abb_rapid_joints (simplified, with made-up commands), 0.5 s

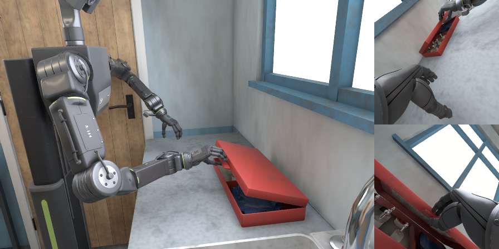R joints 15 30 -59 98 -75 -57 105, 534 -104 123, 85 0 -52, 52 0 85, 13, tips 13 27 104, 17 52 106, 3 52 106, -10 53 102, -23 54 91. L joints 43 86 -87 127 30 -21 38, 359 278 97, 4 -3 -100, -82 57 -5, 72, tips 13 3 104, 17 -82 105, 4 -82 105, -10 -82 102, -24 -82 89. Torso joints 811. Base. Camera 348 -926 514, 8 96 -28, 99 -9 -5
T_ROB_R: MoveAbsJ [15.2,29.9,-59.3,97.8,-74.8,-56.5,105.4], v10, fine, tool0;
T_ROB_R: g_MoveTo 12.9;
T_ROB_R: Set_thumb [12.7,26.7,104.5];
T_ROB_R: Set_index [17.5,52.2,105.6];
T_ROB_R: Set_middle [3.4,52.1,105.6];
T_ROB_R: Set_ring [-10.2,52.8,101.9];
T_ROB_R: Set_little [-23.1,54.1,91.4];
T_ROB_L: MoveAbsJ [43.0,86.4,-87.2,126.6,29.8,-20.9,37.9], v10, fine, tool0;
T_ROB_L: g_MoveTo 72.3;
T_ROB_L: Set_thumb [12.6,3.2,104.3];
T_ROB_L: Set_index [17.3,-81.8,105.2];
T_ROB_L: Set_middle [3.6,-81.6,105.4];
T_ROB_L: Set_ring [-10.4,-81.9,102.4];
T_ROB_L: Set_little [-23.5,-82.2,88.8];
Set_torso [811.0];
Set_base [0.0,0.0,0.0];

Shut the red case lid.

T_ROB_R: MoveAbsJ [15.1,29.2,-59.9,95.4,-77.3,-56.8,108.0], v20, fine, tool0;
T_ROB_R: g_MoveTo 20.3;
T_ROB_R: Set_thumb [12.6,22.3,104.3];
T_ROB_R: Set_index [17.5,56.7,105.6];
T_ROB_R: Set_middle [3.4,56.9,105.6];
T_ROB_R: Set_ring [-10.2,57.3,101.9];
T_ROB_R: Set_little [-23.1,58.9,91.4];
T_ROB_L: g_MoveTo 72.5;
T_ROB_L: Set_thumb [12.7,3.4,104.9];
T_ROB_L: Set_index [17.3,-82.0,105.2];
T_ROB_L: Set_middle [3.6,-81.3,105.3];
T_ROB_L: Set_ring [-10.4,-82.1,102.4];
T_ROB_L: Set_little [-23.4,-82.6,89.1];
Set_base [0.1,-0.1,0.0];
